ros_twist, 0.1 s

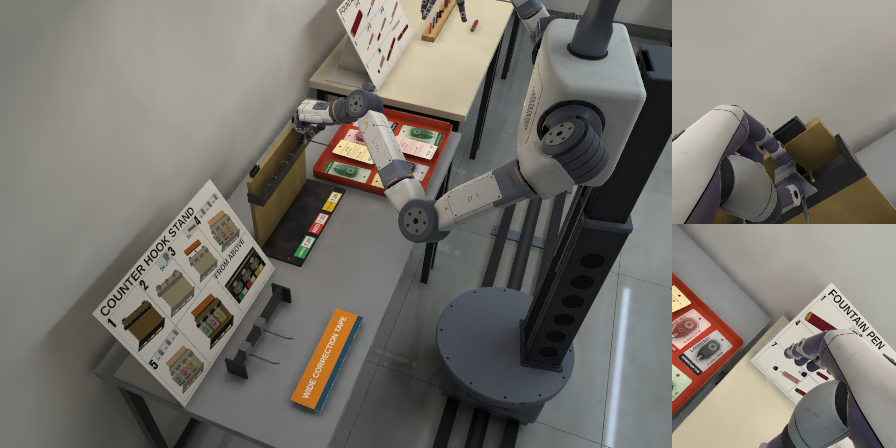R 347 -519 358, 0 0 -100, 100 0 0, 96, tips 15 -12 123, 21 106 124, 4 106 125, -13 107 122, -28 104 102. L 671 -47 238, 39 -8 -92, -90 20 -40, 7, tips 16 -32 124, 16 -64 125, 6 -45 63, -10 -43 56, -22 -42 51. Base. Camera 343 1162 1182, 14 -68 -72, -98 -19 0

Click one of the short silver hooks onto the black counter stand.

right_twist: {linear: {x: 0.000, y: 0.000, z: 0.000}, angular: {x: 0.00, y: 0.00, z: 0.00}}
right_gripper: {position: 0.096}
right_thumb: {thumb_x: 0.000, thumb_y: 0.000, thumb_z: 0.000}
right_index: {index_x: 0.000, index_y: 0.000, index_z: 0.000}
right_middle: {middle_x: 0.000, middle_y: 0.000, middle_z: 0.000}
right_ring: {ring_x: 0.000, ring_y: 0.000, ring_z: 0.000}
right_little: {little_x: 0.000, little_y: 0.000, little_z: 0.000}
left_twist: {linear: {x: 0.001, y: 0.003, z: -0.042}, angular: {x: 0.00, y: 0.00, z: 0.00}}
left_gripper: {position: 0.000}
left_thumb: {thumb_x: 0.000, thumb_y: 0.000, thumb_z: 0.000}
left_index: {index_x: 0.000, index_y: 0.000, index_z: 0.000}
left_middle: {middle_x: 0.000, middle_y: 0.000, middle_z: 0.000}
left_ring: {ring_x: 0.000, ring_y: 0.000, ring_z: 0.000}
left_little: {little_x: 0.000, little_y: 0.000, little_z: 0.000}
cmd_vel: {linear: {x: 0.000, y: 0.000}, angular: {z: 0.00}}
